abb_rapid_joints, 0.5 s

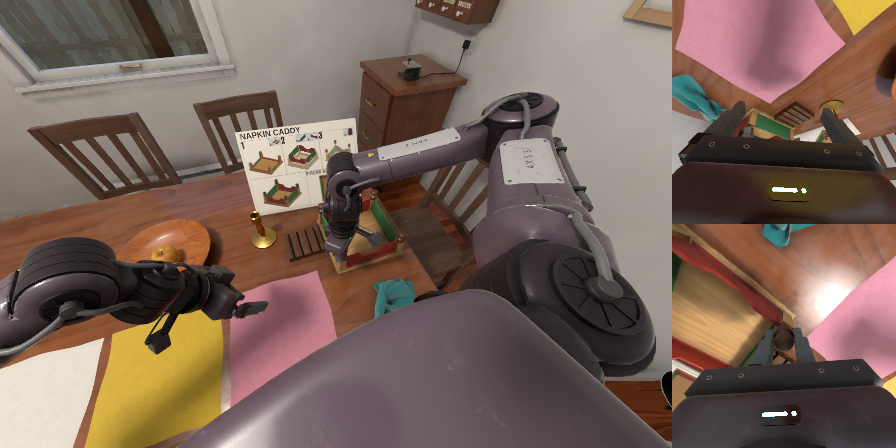R joints 96 58 -114 119 -72 -7 119, 386 -237 101, 0 0 -100, -50 86 0, 27. L joints 75 44 -79 127 -72 -14 100, 388 30 184, 17 -39 -91, 92 39 0, 110. Torso joints 717. Base. Head -33 52. Camera 118 -42 670, 51 -33 -79, -54 -84 0
T_ROB_R: MoveAbsJ [96.1,57.9,-114.3,119.4,-71.6,-6.7,119.5], vmax, fine, tool0;
T_ROB_R: g_MoveTo 26.9;
T_ROB_L: MoveAbsJ [74.7,44.3,-78.7,126.9,-72.1,-14.1,100.1], vmax, fine, tool0;
T_ROB_L: g_MoveTo 110.0;
Set_torso [716.5];
Set_base [0.0,0.0,0.0];
Set_head [-33.0,52.0];

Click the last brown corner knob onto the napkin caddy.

T_ROB_R: MoveAbsJ [95.3,57.6,-114.5,118.7,-70.9,-7.2,119.0], vmax, fine, tool0;
T_ROB_R: g_MoveTo 0.0;
Set_base [0.1,0.0,0.0];
